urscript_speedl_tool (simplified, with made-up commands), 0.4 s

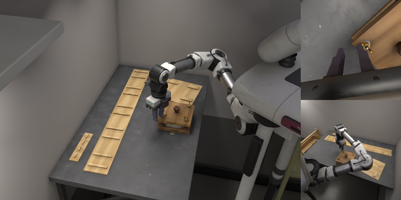R 44 904 1090, 1 100 1, 69 -1 72, 28. Base. Camera 987, 1 60 80, 100 -1 0

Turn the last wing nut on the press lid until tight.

speedl(in_tool([0.019, 0.053, 0.000, 0.00, 0.01, -0.36]), a=5)
rq_move(190)
set_base([0.000, 0.000, 0.000])
